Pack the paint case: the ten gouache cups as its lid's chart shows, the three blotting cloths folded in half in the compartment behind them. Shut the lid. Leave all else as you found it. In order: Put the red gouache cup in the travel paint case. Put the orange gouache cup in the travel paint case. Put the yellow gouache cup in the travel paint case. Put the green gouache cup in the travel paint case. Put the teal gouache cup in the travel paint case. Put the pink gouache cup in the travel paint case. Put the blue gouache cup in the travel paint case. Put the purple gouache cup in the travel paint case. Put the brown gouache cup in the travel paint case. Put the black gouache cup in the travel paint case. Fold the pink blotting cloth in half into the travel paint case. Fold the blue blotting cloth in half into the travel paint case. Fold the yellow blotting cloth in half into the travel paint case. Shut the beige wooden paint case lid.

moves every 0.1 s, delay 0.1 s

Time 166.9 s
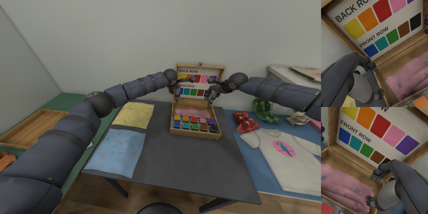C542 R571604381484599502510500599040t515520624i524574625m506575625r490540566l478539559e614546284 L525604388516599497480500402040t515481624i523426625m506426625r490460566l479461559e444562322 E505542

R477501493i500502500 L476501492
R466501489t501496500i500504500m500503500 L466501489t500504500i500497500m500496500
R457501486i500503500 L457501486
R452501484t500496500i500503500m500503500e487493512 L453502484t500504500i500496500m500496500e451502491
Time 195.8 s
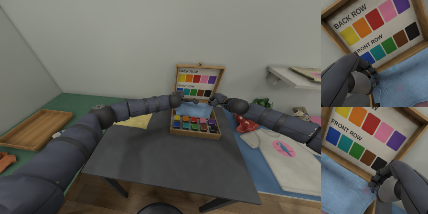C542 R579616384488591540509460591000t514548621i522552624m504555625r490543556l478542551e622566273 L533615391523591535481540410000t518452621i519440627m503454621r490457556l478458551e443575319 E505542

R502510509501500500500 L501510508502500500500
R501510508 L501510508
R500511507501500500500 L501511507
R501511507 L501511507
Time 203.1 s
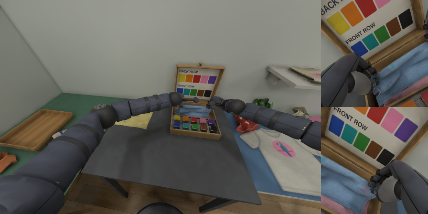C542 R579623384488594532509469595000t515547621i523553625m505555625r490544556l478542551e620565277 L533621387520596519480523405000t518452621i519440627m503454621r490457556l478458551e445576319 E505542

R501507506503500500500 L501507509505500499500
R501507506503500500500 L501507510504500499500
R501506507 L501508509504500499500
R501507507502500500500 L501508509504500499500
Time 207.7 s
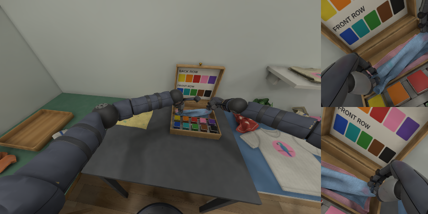C542 R578621379487596525509476597000t515547622i524553625m506555625r490543555l478542551e621562276 L532625377515599497480500402000t518452621i519440627m503454621r490457556l478458551e446574320 E505542

hold
R501501501 L500501501501500499500
R501502502501500500500 L500502503
R501504504502500500500 L500503506502500500500
R501505507503500500500 L501503508504500500500
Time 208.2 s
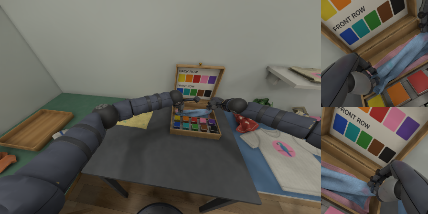C542 R578622380487596525509476597000t515547622i524553625m506555625r490543555l478542551e621562276 L532626378516599497480501402000t518452621i519440627m503454621r490457556l478458551e446574320 E505542

R501505508503500500500 L501504509505500499500
R501505508503500500500 L501504510504500499500
R501506508504501499500 L501504510504500499500
R501506508504500499500 L501504510504500499500e503500500
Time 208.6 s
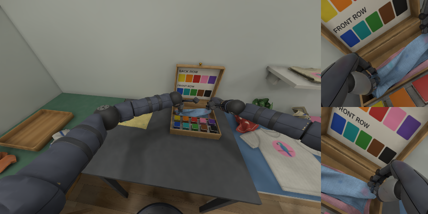C542 R579624383487595529509472595000t515547622i524553625m506555625r490543555l478542551e620565277 L533627382517599503480507402000t518452621i519440627m503454621r490457556l478458551e448576319 E505542

R502506508503500500500e496503505 L501504510505500499500
R502505509503500500500 L501503510505500499500
R501505509504500500500 L501504509504500499500
R501507507503500499500 L501504509504500499500
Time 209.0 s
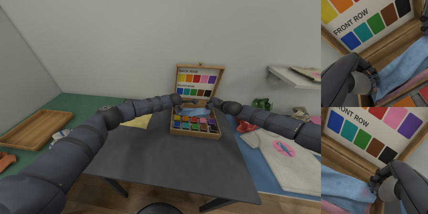C542 R579627388488593535509466594000t515547622i524553625m506555625r490543555l478542551e618568279 L533629387518598510480514403000t518452621i519440627m503454621r490457556l478458551e449576319 E505542

R502507507503500499500 L501504510504500499500
R501507508503500500500 L501505510504500499500
R501508508503500500500 L501505510504500499500
R501507508503500500500 L501504510504500499500
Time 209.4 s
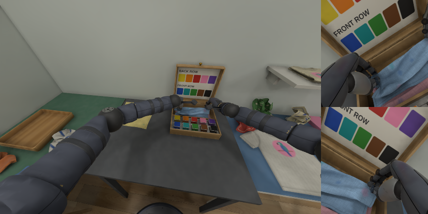C542 R580630391488591539509462592000t515547622i524553625m506555625r490543555l478542551e616572280 L534631392519597516480520404000t518452621i519440627m503454621r490457556l478458551e452578318 E505542

R501507508503501500500 L501503510504499499500
R501506507 L501503509503499499500
R501505505502500500500 L501503507503500500500
R501502504 L501502504
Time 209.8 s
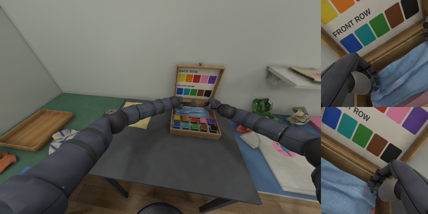C542 R581633394488590542509459591000t515547622i524553625m506555625r490543555l478542551e614575281 L535633396521596521481525405000t518452621i519440627m503454621r490457556l478458551e454579317 E505542

hold
R500500500
hold
hold
Rr499500500 Lt501477487
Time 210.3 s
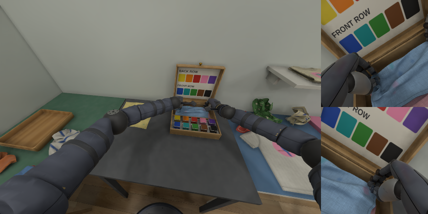C542 R581633395488590543509458590000t515547622i524553625m506555625r490543555l478542551e614576282 L535633397520595522480526405000t518452621i519440627m503454621r490457556l478458551e455580317 E505542

R499499499t501502499i499498499m500497498r500499502l500499501 Lt500486492i502517493m502501499r500501502l500501501
R499499498t500490501i500507500m500505499r500498506l501498505 L500499501t498505500i503505497m503490503r500501504l501501503
R500499498t500481503i500513501m501511500r500498509l501498505 Lt496519503i503495499m503481504r500503507l501502507
R500499498t500481503m501512501r500498507 Lt494521504i501493499m502481504r500502508l501501504
R500499498i500507500r500499505l500500502 L500499500t496518503i501492500m501486502r500501505
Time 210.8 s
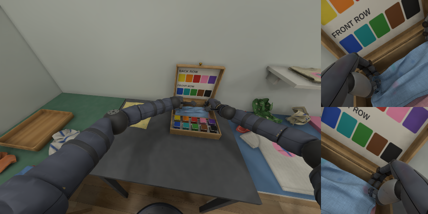C542 R581633394488590543509458590012t515535624i524562625m506561625r490541563l478540556e614576281 L535633397520595522480526405008t517463623i523439625m506440624r490460562l479460556e455579317 E505542

R499499498t500496500r500500502l500500502 L499498501t499507501m500496501r500500502l500500502
R499498497t500498500i500502500m500502500r500500501 L499497501r500500501
R500495497499500500500l500500502 L499495500m500501500
R501491497497500500500t500498500i500502500 L500491499499500500500i500499501m500499500l500500501
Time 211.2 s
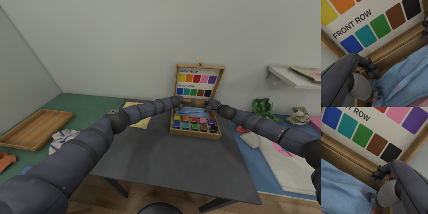C542 R580632393488590543509458590025t515527624i524566625m507567625r490540566l478540558e615576280 L535632397520595522480526405026t515474625i524433625m506433626r490460565l478460558e455579317 E505542

R500488497496500500500 L500488499t500501500m500499500
R499486497497500500500t500498500i500502500m500502500l501499501 L499487499498500500500i500498500m500498500
R500487497497500500500 L498487499m500499500l501501501
R500486497496500500500t500498500i500502500m500503500 L499486498498500500500t500502500i500498500m500498500e496489503
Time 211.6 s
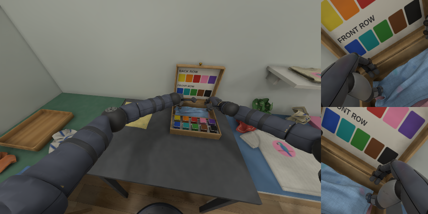C542 R581627392488592538509463592029t515525624i524569625m507569625r490540566l479539559e616569281 L534626397520596520481524405029t515475625i524431625m506431626r490460566l478461559e453576318 E505542

R500483495495500500500t500498500 L499483496498500501500
R499479493495500501500t500497500i500503500m500502500 L497479495497500501500t500503500i500497500m500497500
R497476491494500501500 L496477493497500501500
R496475490494500501500t500497500i500503500m500503500 L496475492497500500500t500503500i500498500m500498500
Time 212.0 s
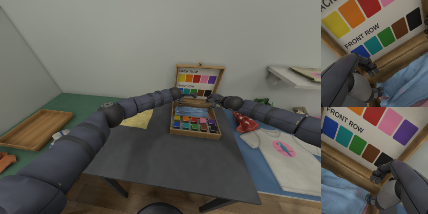C542 R580618389487594531510470595034t515522624i524572625m507571625r490540566l479539560e618561280 L533618395519597516480520404034t515477625i524428626m506428626r490460566l479461560e451571320 E505542

R496474490494499500500 L497475491496500500500i500498500m500498500
R497476490494499500500t500498500i500502500 L497475493496500501500t500503500i500498500m500498500
R498480492495500501500e501483498 L498480494497500501500
R498486494t500499500 L498486495e496489502
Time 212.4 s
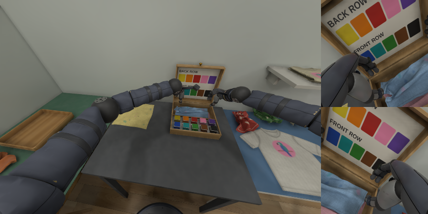C542 R579609385487596524509477597038t515520624i524574625m507574625r490540566l479539560e619555279 L532609392518598512480515403039t515480625i524426626m506426626r490460566l479461560e448567321 E505542

R499492498499500500500 L499494497499500500500
hold
hold
R500500500 L500500500
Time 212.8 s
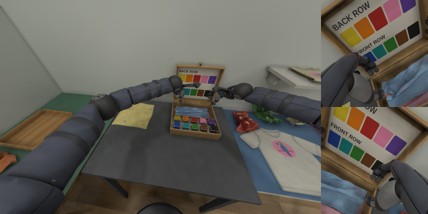C542 R579607384486597522509479597039t515520624i524574625m507574625r490540566l479539560e620551279 L532606391518598511480514403040t515481625i524426626m506426626r490460566l479461560e447564321 E505542

L500500500t500499500i500501500m500501500
L500503501
L502507503499500500500t500498500
L504514506t501493499i499503499m500503499
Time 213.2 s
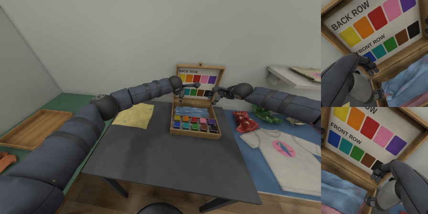C542 R578606384486597522509479597039t515520624i524574625m507574625r490540566l479539560e620551279 L532607391518598510480514403038t515480625i524427626m506427626r490460566l479461560e448565321 E505542

L505520508499500500500t500496500i500504500m500504500
L506523508498500501500t501493499i499504500m500504499
L506524508t501485497i499508499m500508498r500500497l500500498
L504524506499500500500t500498500i500501500m500501500r500499500l500499500
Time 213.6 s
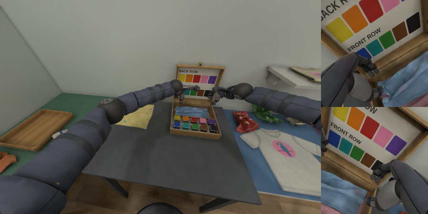C542 R579607384486597522509479597039t515520624i524574625m507574625r490540566l479539560e620551279 L535617395517598507480511403023t516470623i523433625m506432624r490460565l479461559e455569320 E505542

L502523503t499505501l500500501
L501517502r500500502l500500501
L501511501
L500505500t500501500
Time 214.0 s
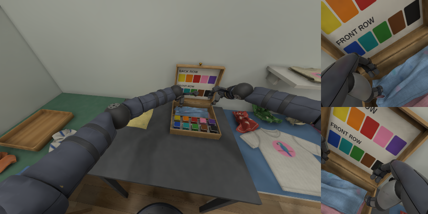C542 R579607384486597522509479597039t515520624i524574625m507574625r490540566l479539560e620551279 L535625396518598507480510403028t515475624i524432625m506431625r490460566l479461560e459573318 E505542

hold
hold
hold
L500501500
L500504501
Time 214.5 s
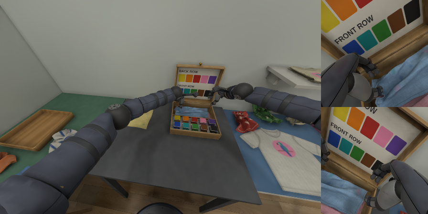C542 R578607384486597522509479597039t515520624i524574625m507574625r490540566l479539560e620551279 L535626396518598507480511403028t515474624i524432625m506431625r490460566l479461560e459574318 E505542

L501507501
L501509500499500500500
L501510500
L500510501
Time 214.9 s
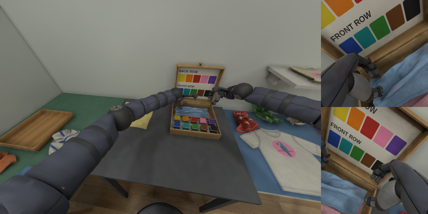C542 R578607384486597522509479597039t515520624i524574625m507574625r490540566l479539560e620551279 L536629396518598506480510402028t515474624i524432625m506431625r490460566l479461560e460575318 E505542

L500510501
L500509500499500500500
L500507500
L501505500
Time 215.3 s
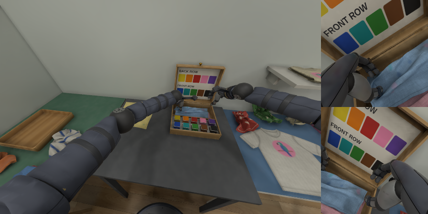C542 R578607384486597522509479597039t515520624i524574625m507574625r490540566l479539560e620551279 L536633396518598505480509402028t515474624i524432625m506431625r490460566l479461560e462577317 E505542

hold
hold
hold
Lt501496499i500502499m500502499
Lt501485496i499507498m500507498r500500498l500500498
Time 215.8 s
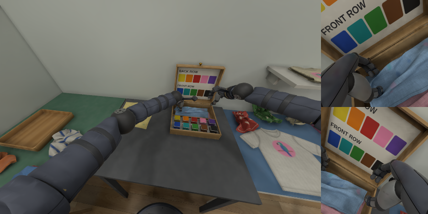C542 R578607384486597522509479597039t515520624i524574625m507574625r490540566l479539560e620551279 L536634396518598505480509402027t515474624i524432625m506432625r490460566l479461560e463577316 E505542

Lt502476492i499511497m499511496r500500497l501500497
Lt502477492i499511497m499511496r500500497
Lt503480492i499511497m500510496r500500497l501499497
Lt502488495m500507498r500500497
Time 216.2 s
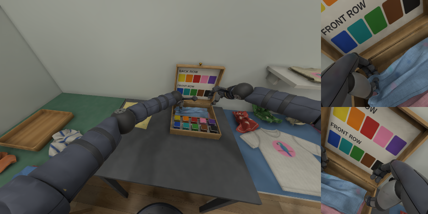C542 R578607384486597522509479597039t515520624i524574625m507574625r490540566l479539560e620551279 L536634396518598505480509402000t516453618i523441623m506442621r490460563l479461556e463577316 E505542

Lt502485493i498511496m500508497r500500497l500500498
Lt502486493i498512496m499509497r500500497l500500498
Lt502483492i498514496m499510496l500500498
Lm500511496r500499497l500499498
Lt503481491i498515495l500499498
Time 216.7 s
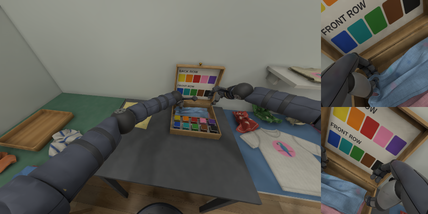C542 R578607384486597522509479597039t515520624i524574625m507574625r490540566l479539560e620551279 L536634396518598505480509402000t516453619i523442624m505444622r490460559l479460553e463577316 E505542

Lt503480490i498515494m500512495
Li497515494r499499499l500499499
Lt503479489i497516494m498513494
Lr500499499
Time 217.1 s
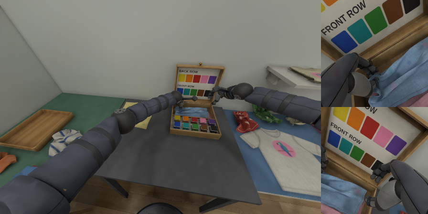C542 R578607384486597522509479597039t515520624i524574625m507574625r490540566l479539560e620551279 L536634396518598505480509402000t516453620i524442625m506444623r490459557l478459551e463577316 E505542

Lt503478489r500498499
Li496515493m500513493
Lt503478488i495515493
R500500500 L499499500m500514493
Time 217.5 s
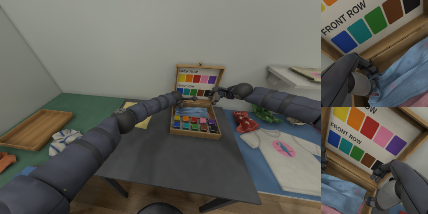C542 R578607384486597522509479597039t515520624i524574625m507574625r490540566l479539560e620551279 L536634396518598505480509402000t516452620i525444625m506445624r490457556l478458551e463577316 E505542

R500501500 L500497500i496516493
R501503501t500501500i500499500m500499500 L500494499
R502504502 L500491498t503477488
R503505502t500504500i500498500m499498500 L500489498e494492503
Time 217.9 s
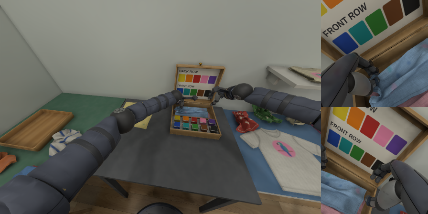C542 R579607384486597522509479597038t515520624i524574625m507574625r490540566l479539560e619551279 L536632396518598505480509402000t517453620i525444625m509445624r490457556l478458551e462577316 E505542

R503506502t500501500i500499500m500499500 L501487497
R502506502501500500500t500503500i500498500m500498500 L500487497i495517493
R502506503t500499500i500499500m500499500 L500487497m495515493
R502506503t500500499 L500487498
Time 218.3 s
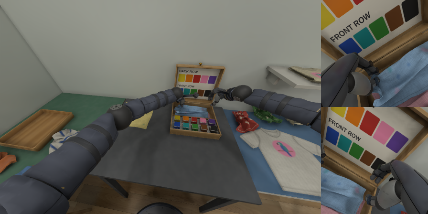C542 R580610385486596523509478597034t515523624i524572625m507572625r490540566l479539560e619553279 L536627395518598505480509402000t517452621i524443625m509445624r490457556l478458551e460574318 E505542

R501506503501500500500t500499500 L501487498i497518492m499515492
R501506502t500501500i500499500 L502487497t504477487m504511494
R501506502 L501487496
R500506503501500500500t500502500i500499500m500498500 L501487496m502510494
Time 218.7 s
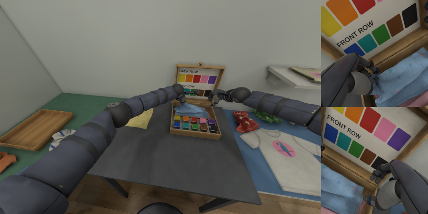C542 R581613387486596524509477597033t515523624i524571625m506571625r490540566l479539560e618554280 L537621393518598505480509402000t519451621i528444625m507449624r490457556l478458551e458571319 E505542

R500506503t500501500m500499500 L501487497t501477487i492517493m498512493
R500505503 L502487498
R500505503501500499500 L502488497i494518492
R500506502i500499500 L502488496i496522491
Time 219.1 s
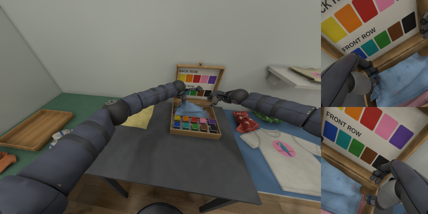C542 R581615388486596525509477597032t515524624i524570625m506570625r490540566l479539560e618556281 L537616393518598505480509402000t520451621i524441627m508448624r490457556l478458551e457569319 E505542

R499506502501500500500 L501487497
R499505503m500499500 L501487497t499476487i492520492
R500505503501500500500 L502488497m497513492
R500505502 L502490497
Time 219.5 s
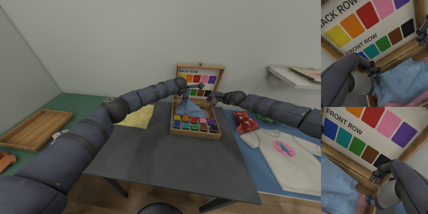C542 R581618389487596526509475596031t515524624i524569625m506570625r490540566l479539560e617558282 L538610391518598505480509402000t520451621i530443626m506449624r490457556l478458551e457566320 E505542

R500503501 L501493498
R500501501 L500496499m501506497
hold
hold
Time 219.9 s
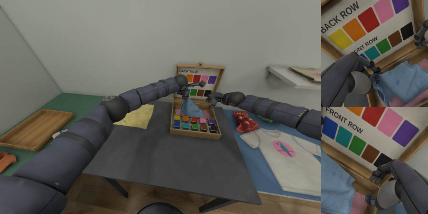C542 R581619390487596526509475596031t515524624i524569625m506569625r490540566l479539560e617558282 L538608390518598505480509402000t519448620i530443626m505457619r490457556l478458551e456565320 E505542

hold
hold
hold
hold
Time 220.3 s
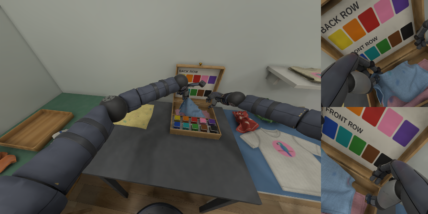C542 R581619390487596526509475596031t515524624i524569625m506569625r490540566l479539560e616558282 L538608390518598505480509402000t520449620i530443626m505456620r490457556l478458551e456565320 E505542

hold
hold
hold
hold
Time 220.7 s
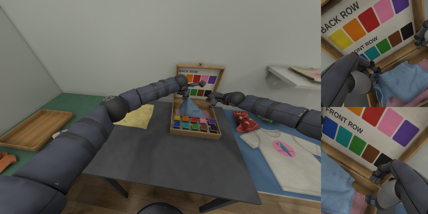C542 R581619390487596526509475596031t515524624i524569625m506569625r490540566l479539560e616558282 L538608390518598505480509402000t520449620i530443626m505456620r490457556l478458551e456565320 E505542

hold
hold
hold
hold
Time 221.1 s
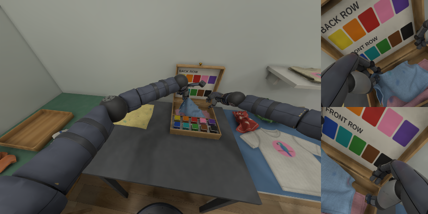C542 R581619390487596526509475596031t515524624i524569625m506569625r490540566l479539560e617558282 L538608390518598505480509402000t520449620i530443626m505456620r490457556l478458551e456565320 E505542

hold
hold
hold
L500500499e500496501
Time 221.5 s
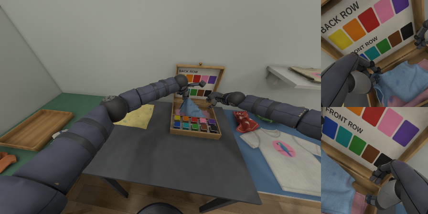C542 R581619390487596526509475596031t515524624i524569625m506569625r490540566l479539560e617558282 L538608390518598505480509402000t520449620i530443626m505456620r490457556l478458551e456565320 E505542

L500501497
L499502493
L498504490
L498504490
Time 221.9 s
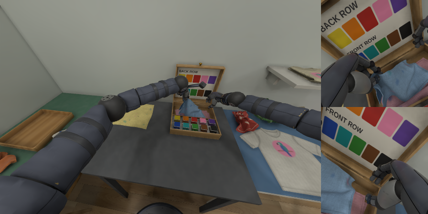C542 R581619390487596526509475596031t515524624i524569625m506569625r490540566l479539560e616558282 L538609388518598505480509402000t520449620i530443626m505456620r490457556l478458551e455565320 E505542

L499504490
L499505489
L498505489
L498505489
